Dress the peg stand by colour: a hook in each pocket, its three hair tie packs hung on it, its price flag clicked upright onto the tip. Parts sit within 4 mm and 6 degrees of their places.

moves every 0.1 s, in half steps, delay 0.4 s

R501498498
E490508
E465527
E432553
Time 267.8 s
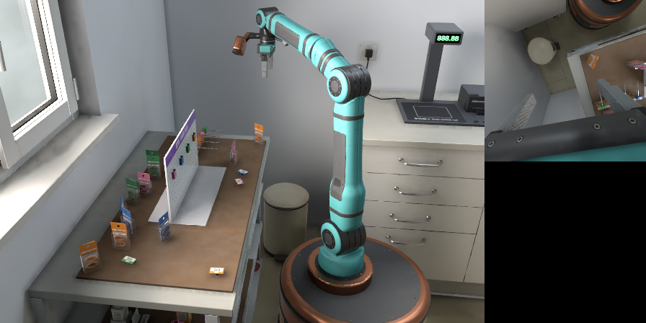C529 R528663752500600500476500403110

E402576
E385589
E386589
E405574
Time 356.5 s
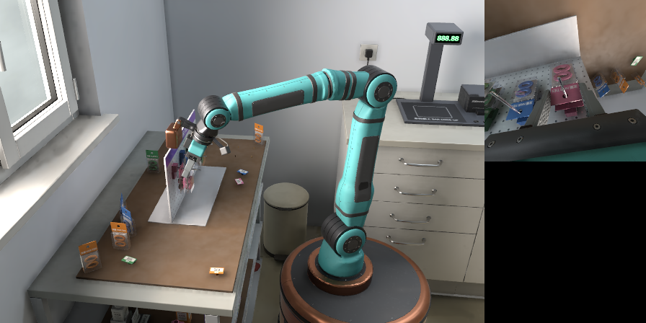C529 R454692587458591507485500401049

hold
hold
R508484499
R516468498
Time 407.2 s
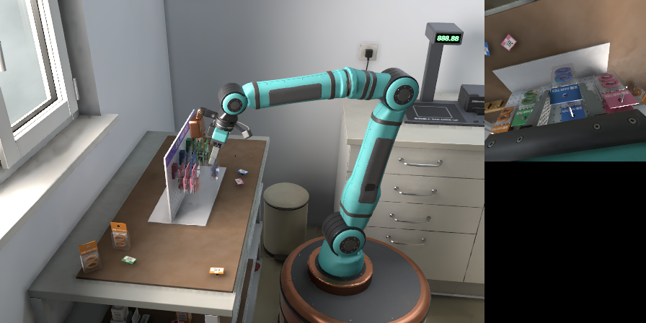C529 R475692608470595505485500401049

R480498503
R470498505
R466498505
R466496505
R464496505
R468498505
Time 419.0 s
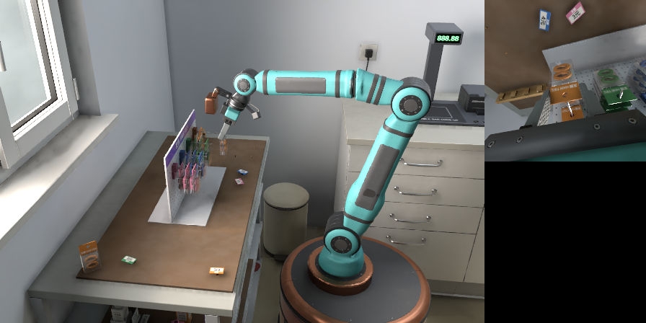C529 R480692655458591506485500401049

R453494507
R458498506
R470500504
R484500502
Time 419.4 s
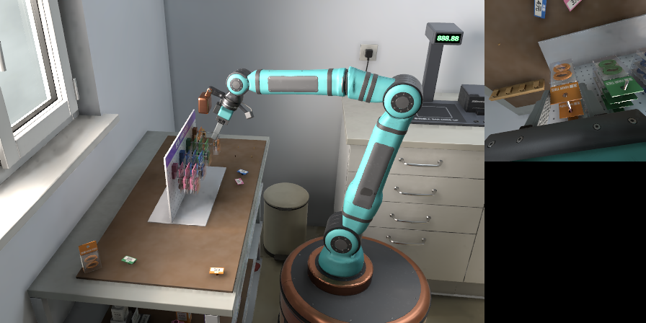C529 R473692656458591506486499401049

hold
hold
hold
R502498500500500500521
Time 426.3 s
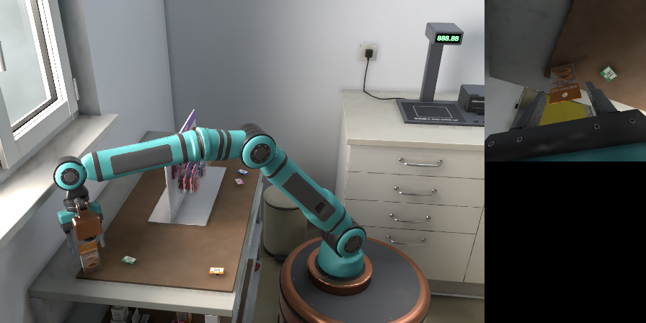C529 R389718520513597478586500550070

hold
hold
hold
R502478501
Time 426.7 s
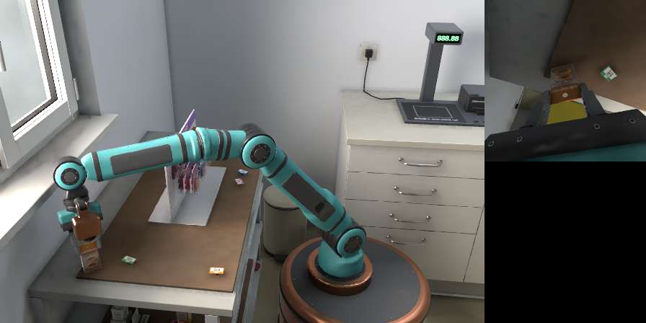C529 R389718520513597478586500550049

R503458502
R514428508499504497500
R531406518497510494500
R563396539495522485500
R594400557491532479500
R622410569491542473500
R633422575494548469500
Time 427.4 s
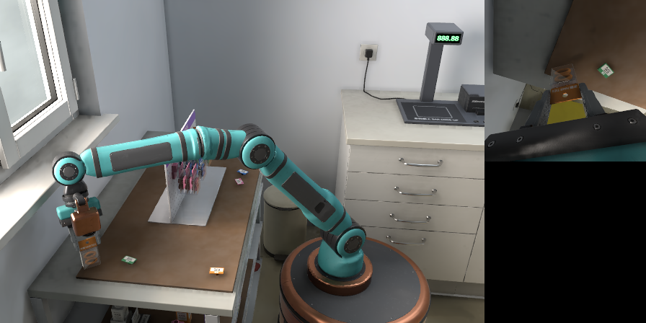C529 R389714520513597478586500550049

R638430575499552468500
R640436577503554468500
R641440579505556468500
R641442581506556467500
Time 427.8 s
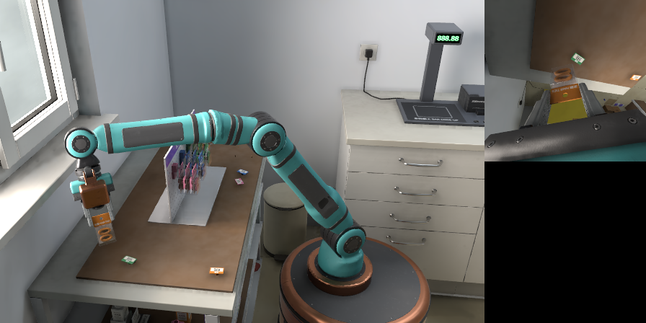C529 R402696529519594471593492535049

R641448582507556466500
R638452586508554466500
R636458593512556466500
R630466602513558466500
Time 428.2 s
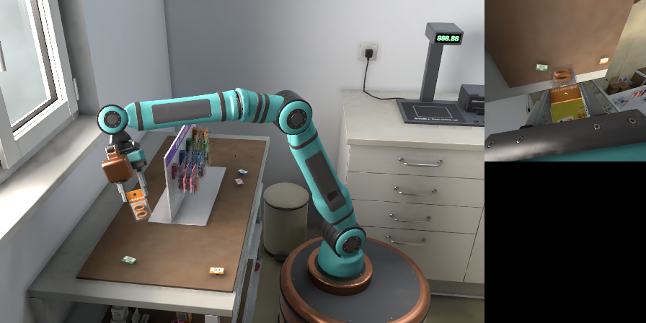C529 R426685541526590464596474504049

R621476611517560469500
R610486621522562472500
R597498631529562478500
R587508640530564484500
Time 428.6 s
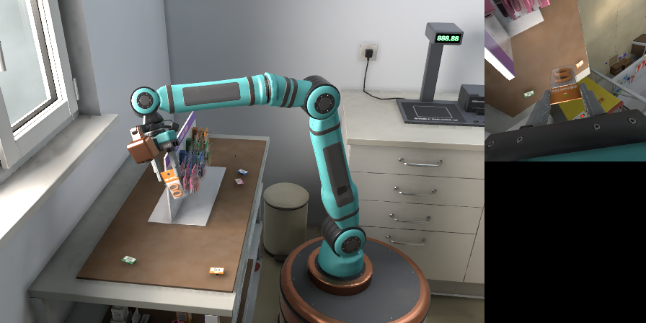C529 R449677556530586458585456472049

R574518647534562491500
R563524654536562500500
R551532661538558506500
R541536664539556511500
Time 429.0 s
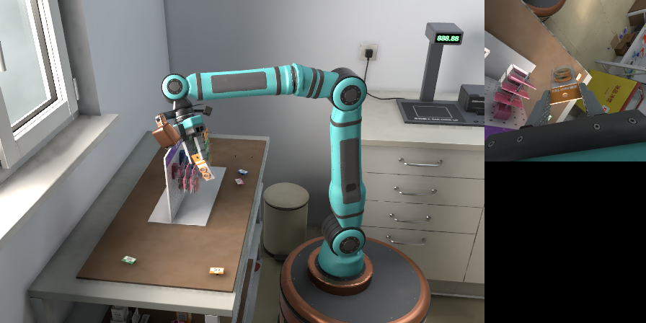C529 R468675576529585457560449439049

R530538668540554518500
R522538667539552525500
R513538667537550529500
R505538661535544532500
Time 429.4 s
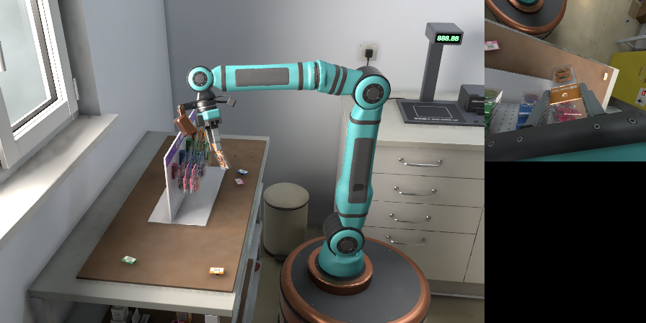C529 R479679601517592465531461413049

R496534644531536533500
R493526622527526531500
R491518591520518525500
R491510563516510518500
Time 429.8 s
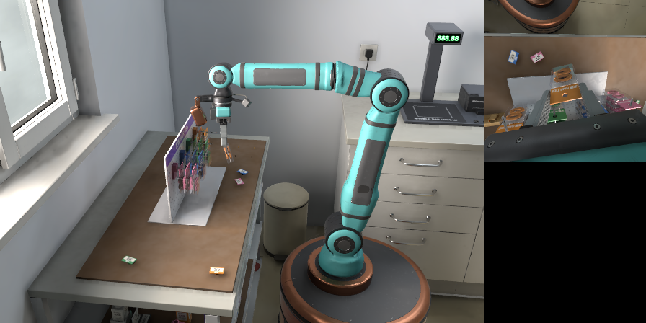C529 R484686629498598483504483402049

R493506535
hold
hold
hold
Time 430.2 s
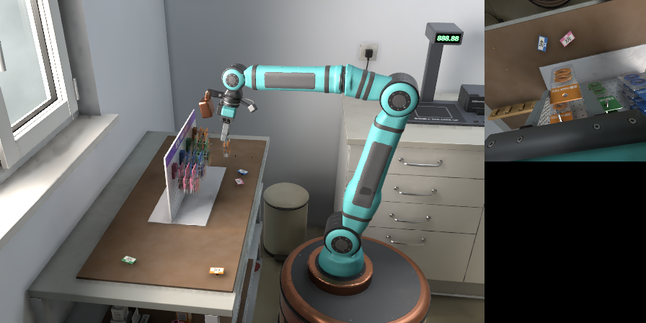C529 R483691651479598499487496401049

hold
R500496500500500502500
hold
R490498501
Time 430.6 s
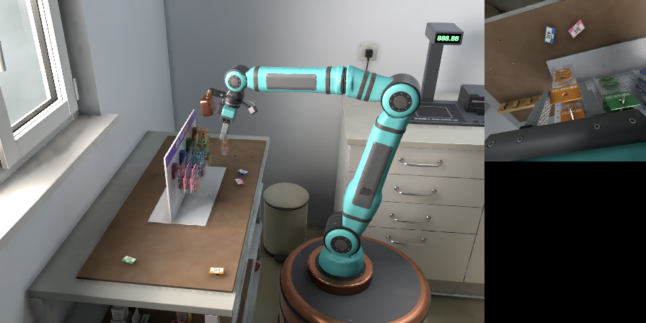C529 R482692655475597504485500401049

R478498503
R466498505
R462498506
R462496506
R464496505
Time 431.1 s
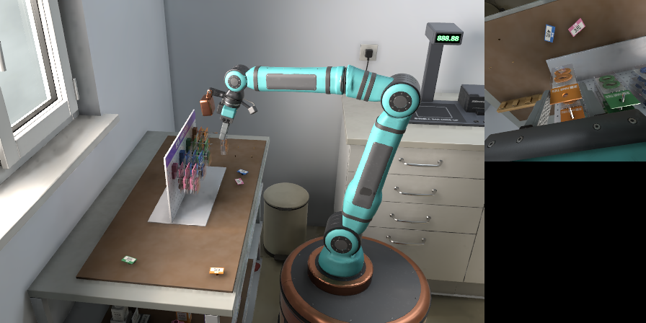C529 R481692655474597504485500401049

R468498505
R474500504
hold
R494500499
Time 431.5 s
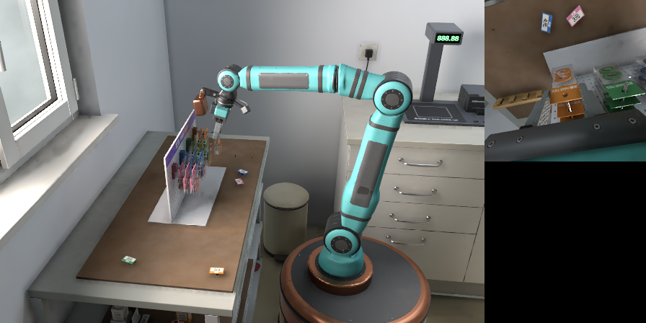C529 R475692656474597504485500401049

R500498498
hold
hold
hold
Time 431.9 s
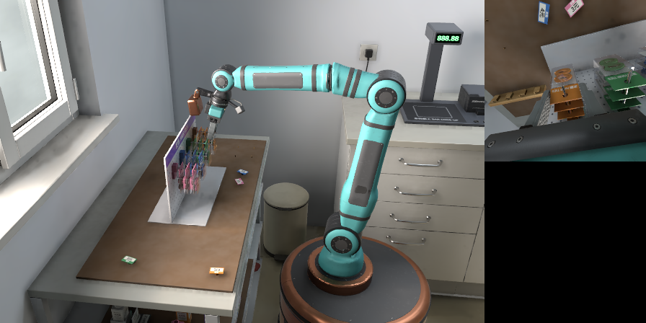C529 R470692657474597504485500401049

hold
hold
R502498498
hold
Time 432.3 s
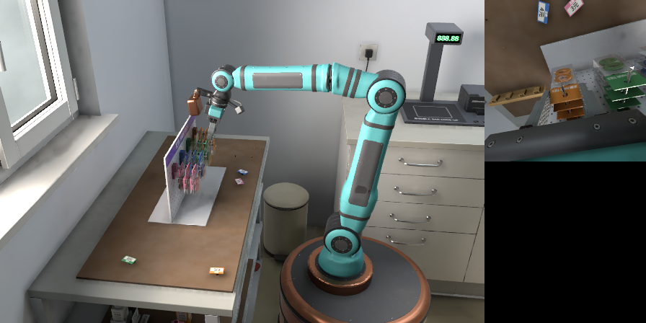C529 R470692657474597504485500401049

hold
hold
R502498500500500500521
hold
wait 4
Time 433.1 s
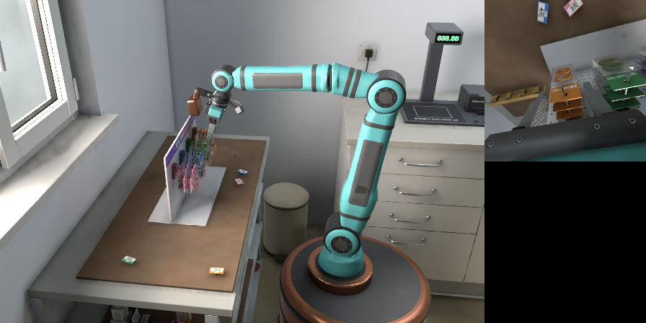C529 R470692657474597504485500401069

R508482499
R514464498
R522444497502496500500
R532440497504490499490
R549466501507474495500
R565498502513456492500
R574536501517436490500
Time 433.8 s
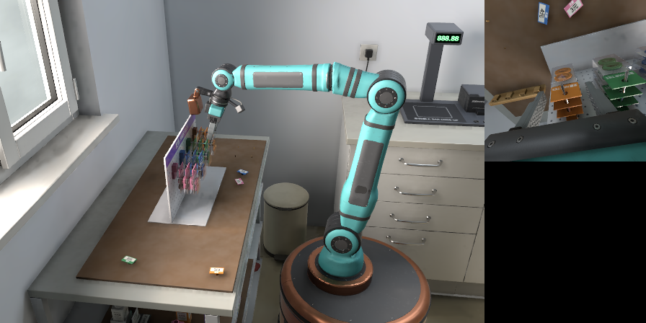C529 R471690656474597504485500401070

R578560498518420492500
R573576496519412491500
R567586493516408491500
R561602494514414486500
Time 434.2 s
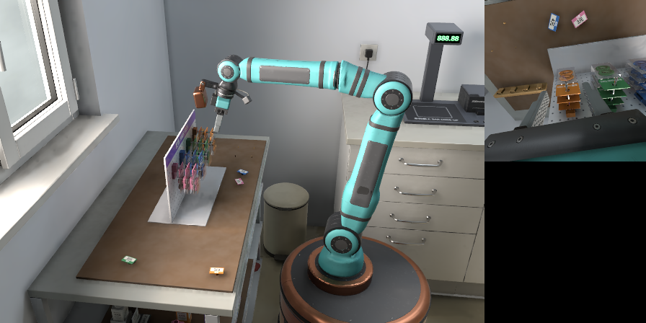C529 R478684657476597504498504400060

R557616498508422480500
R547618503503442475500
R533606505500460473500
R521582505499476476500
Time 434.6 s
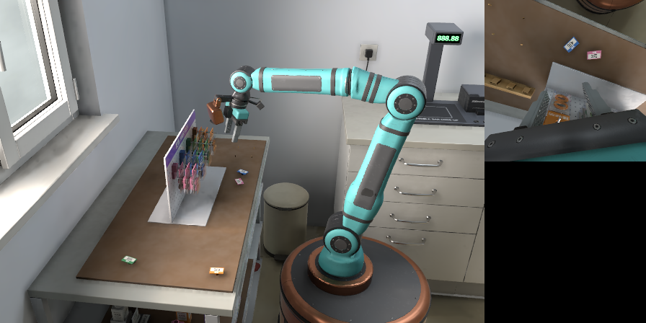C529 R490696656478598504546514412060

R513556503499486480500
R508530501500494487500
hold
hold
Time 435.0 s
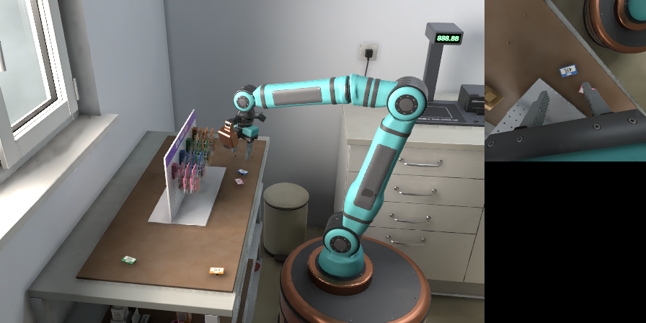C529 R498715656490600501577508437060

hold
R501512502
R501528502
R501544502
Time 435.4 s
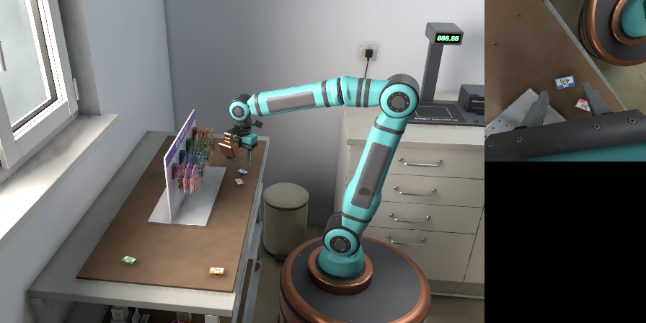C529 R500723657499600500581501441060

R501550502
R503546500
R503534500500498500500
R502518499
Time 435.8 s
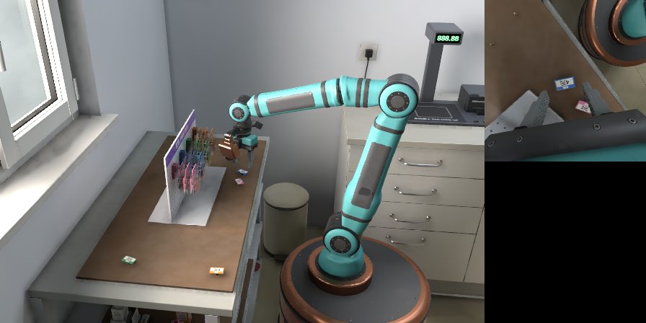C529 R500725657500600500581500441060

hold
R502500499
hold
R503498500500500500460
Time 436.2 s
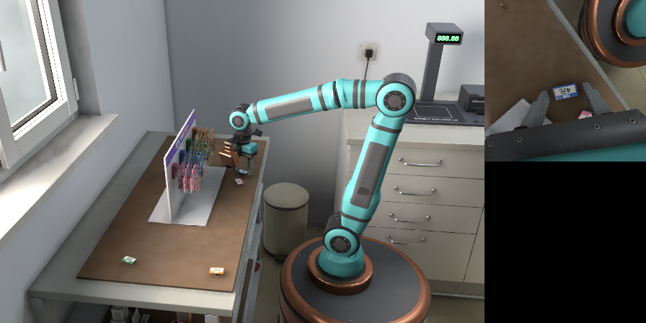C529 R500733657500600500581500441060

R502498499500500500460
R502498499500500500460
R502498499500500500461
hold
hold
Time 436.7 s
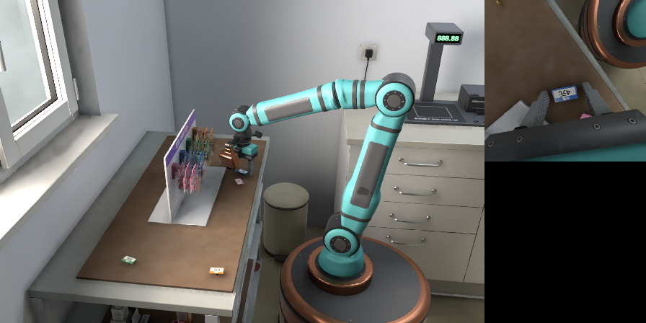C529 R500734657500600500581500442060

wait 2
R500480500
R502462499500502503500
R497438492498504511500
R494424482498506524500
R481424464494514546500
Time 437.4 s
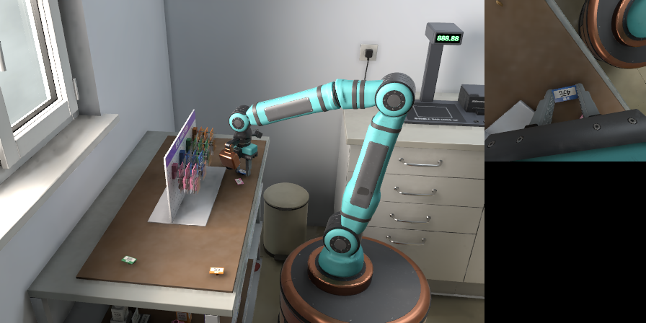C529 R500734657500600500581500442039

R471432444492522566500
R461440427487530581500
R454442416480534588500
R450442409472536589500
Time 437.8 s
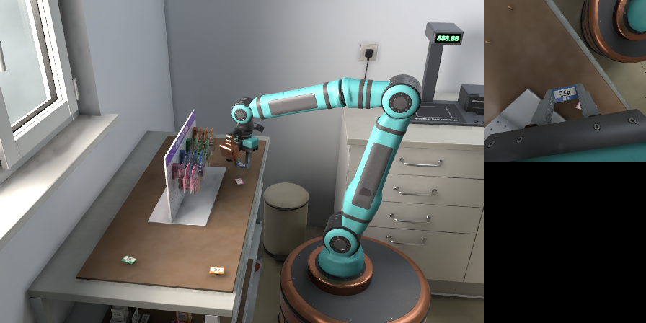C529 R499724655492600499580506440039

R450442409466536587500
R453440407461534585500
R459440410458532582500
R466442418458530576500
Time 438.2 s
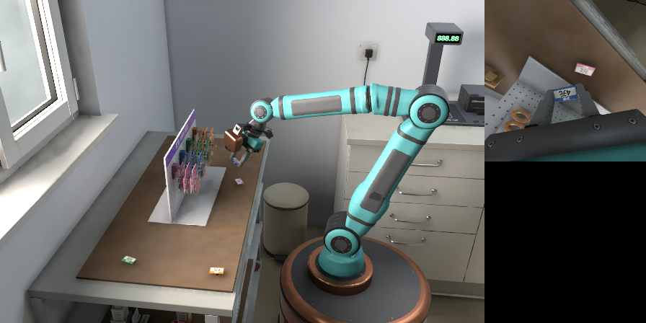C529 R492714643449586497559532426039

R472446426459526567500
R476452433464524558500
R481456438466520550500
R483460442470520543500
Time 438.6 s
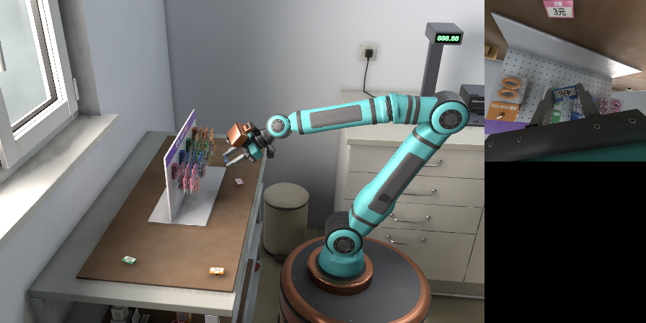C529 R484704628414551496525535410039

R484460447472520541500
R484466454476520536500
R487472463479518529500
R490478473486514521500
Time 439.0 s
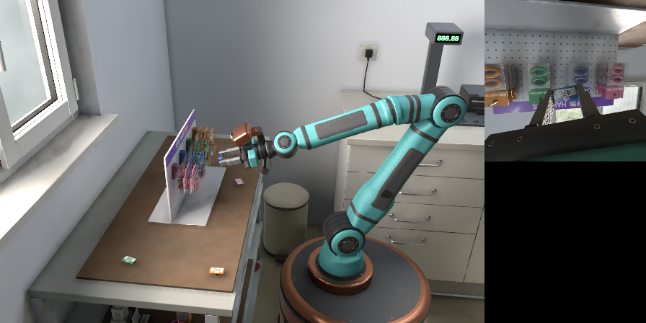C529 R479696617402520502502519402039

R494484483490510515500
R497490490
hold
hold
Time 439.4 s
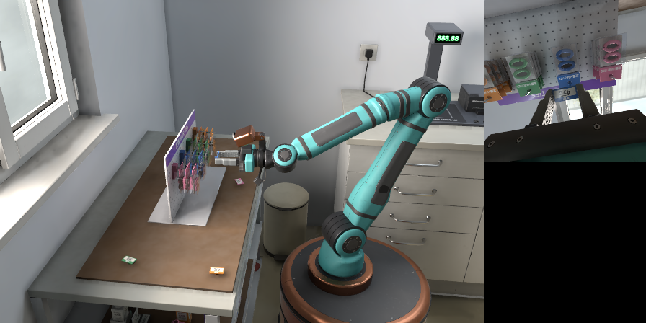C529 R477690610401501511489504401039

hold
hold
hold
R500500498
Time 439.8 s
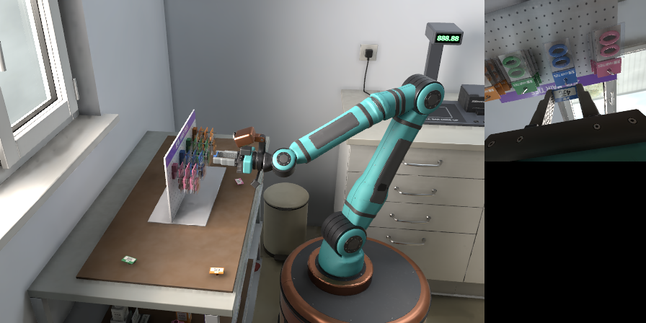C529 R476689608401496515485500401039

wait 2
R490498500
R482498501500502502500
R476500500
R478500501
R480498501
R482498503
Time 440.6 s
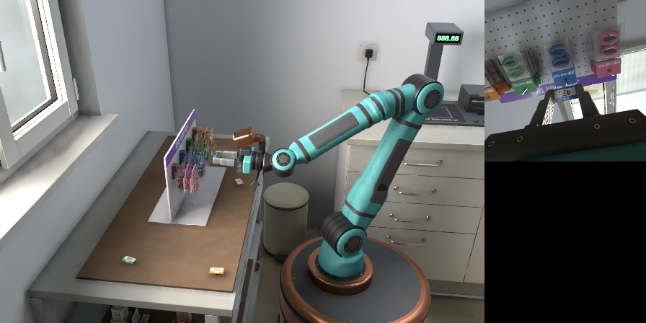C529 R476689608401496515485500401039

R480498501
R478498502
R476498502
R472500504
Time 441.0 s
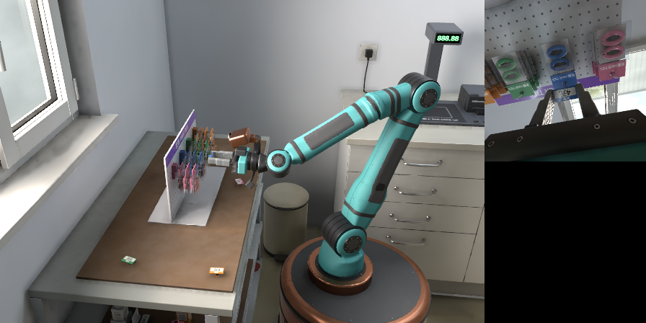C529 R471689608401496515485500401039

R476500504
hold
R492500501
R498502498
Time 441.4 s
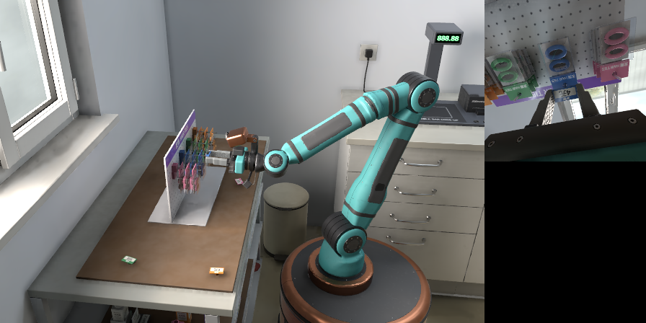C529 R469689608401495515485500401039

R502502498
R506502499
R506500499
hold
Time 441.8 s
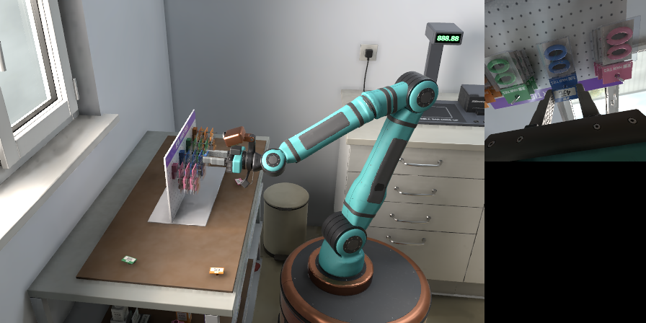C529 R468689609401496515485500401039

hold
R504498499500500500521
hold
hold
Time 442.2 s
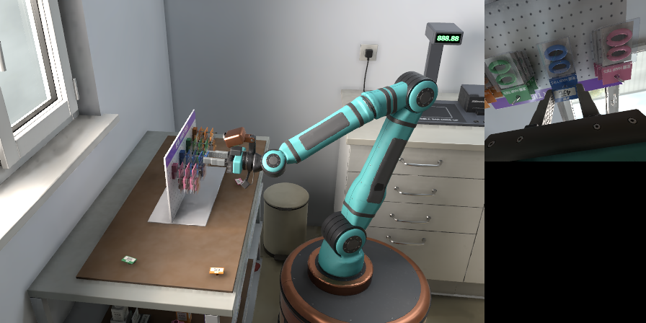C529 R468689609401496515485500401039

hold
hold
hold
hold
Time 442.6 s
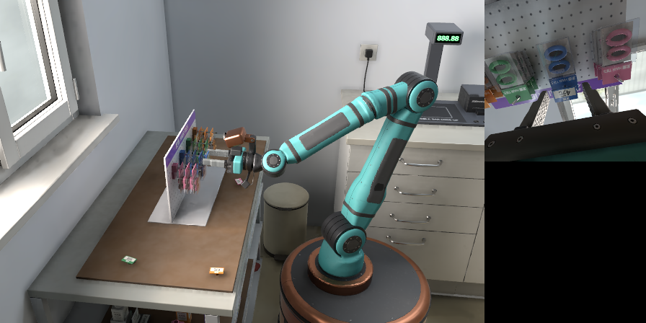C529 R468689609401496515485500401060

hold
hold
R502496500
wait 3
R518500497
R534500495
R554504493492496499500
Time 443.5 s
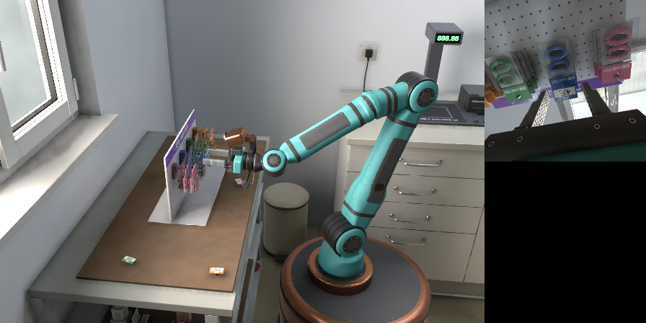C529 R468689609401496515485500401060

R562510496479492497500
R557520501461486494500
R543526506446484491500
R529530511434482486500
R521534514426484481500
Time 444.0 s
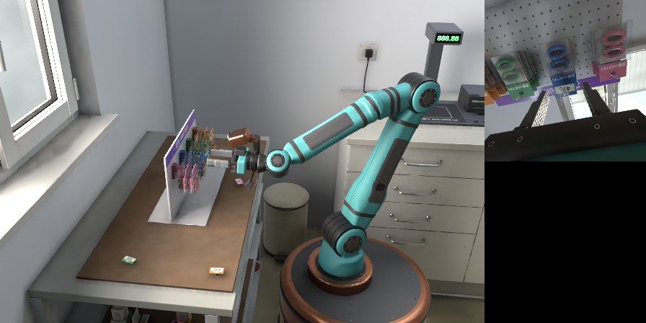C529 R472689608401496515485499401060

R519534517424490478500
R517534519424496475500
R515534521424502471500
R514534525425506467500
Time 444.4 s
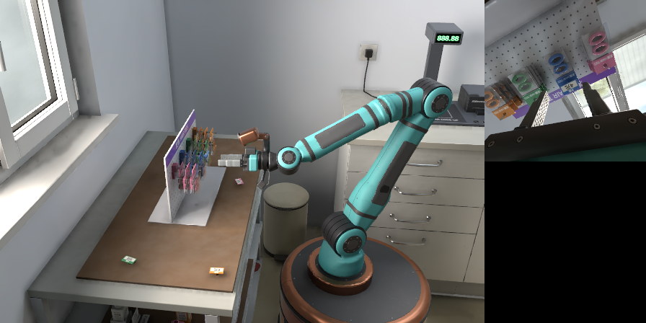C529 R481693609400503506493472404060

R514534526431510465500
R514532528437514465500
R513530527442518465500
R512528530444522463500
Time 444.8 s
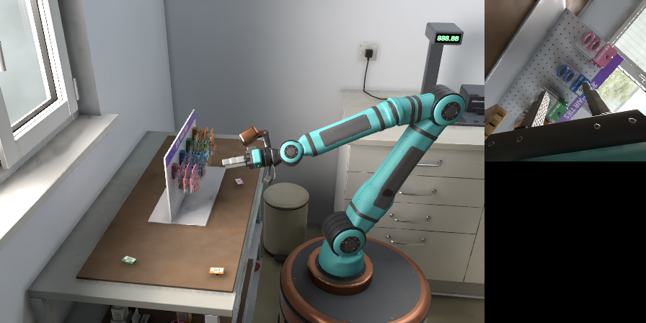C529 R484699612402518497490434426060

R514528531447528462500
R515530534444534457500
R517530537442540453500
R519532538439548449500
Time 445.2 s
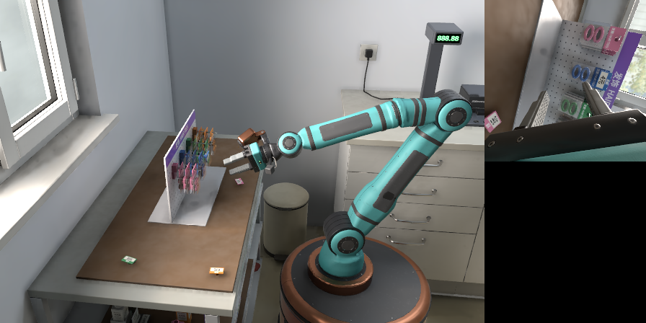C529 R486705616407536493471414457060

R520532538442554447500
R519532538445558447500
R520528536448562445500
R520528537452566446500
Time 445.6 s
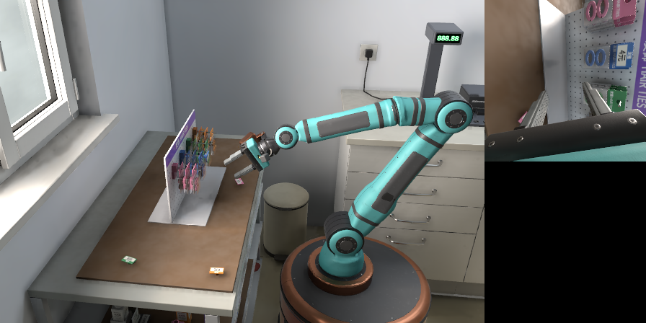C529 R489710621417555494445417494060

R520526535456570447500
R518524536460572447500
R519524534465572448500
R518520533471566452500
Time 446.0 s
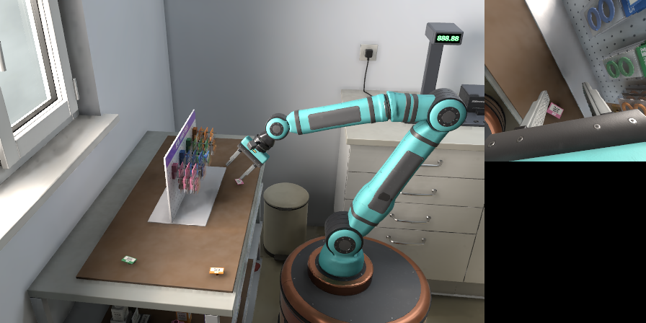C529 R492715628436576496429442540060

R515516526479558457500
R513514522485546467500
R509508513490534475500
R508506508494520484500
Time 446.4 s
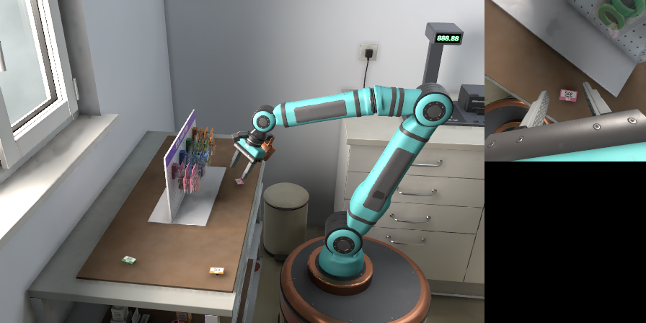C529 R495720634461592496442478578060

R503502503496510492500
hold
hold
hold
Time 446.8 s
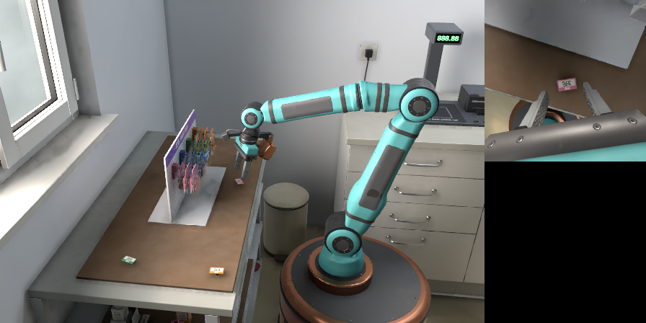C529 R498723638480598495465497594060

R500510500
R496524499501498498500
R494540498
R492548498
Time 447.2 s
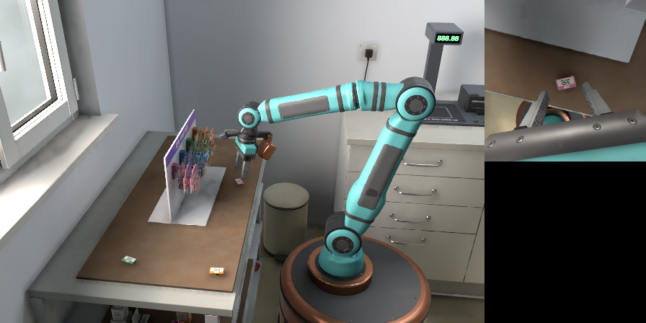C529 R498723639483598495469500595060

R495544496
R497534497
R499518497
hold
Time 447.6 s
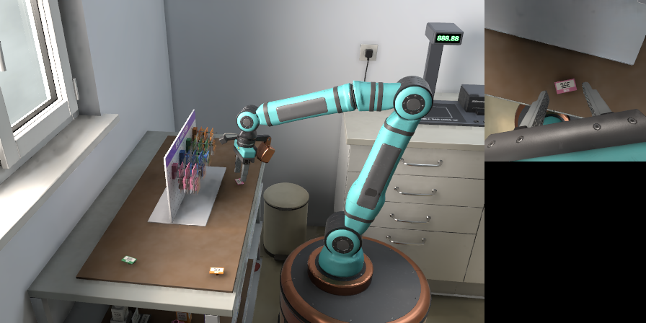C529 R497727639484599495469500595060

hold
hold
R502498501500500500460
R502498501500500500460
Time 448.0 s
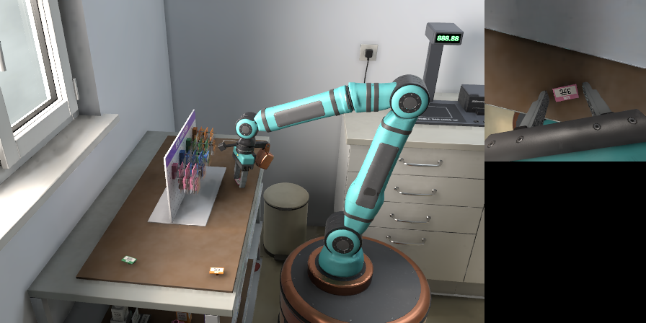C529 R496734638484599495469500595060

R502498501500500500460
R503498499500500500490
R503498499499500502490
R503498499499500502490
hold
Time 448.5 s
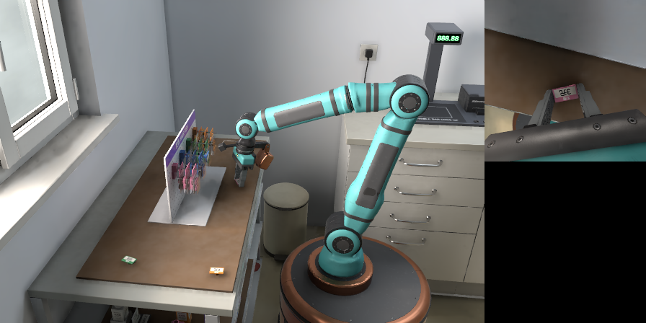C529 R496734638484599495469500595039

hold
R500498500
hold
hold
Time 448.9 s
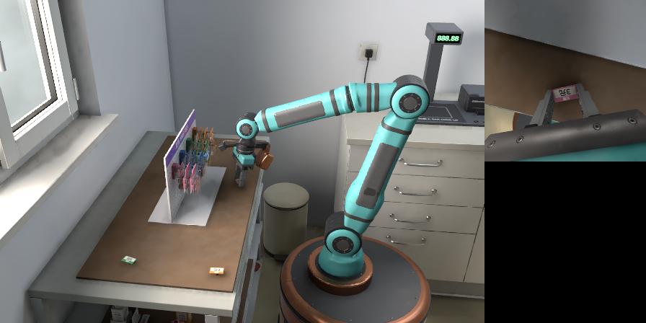C529 R496734638483598494469500595039

hold
R502482501
R503464499502500501500
R499436496503494505500
R497418489502484513500
R491416478506464527500
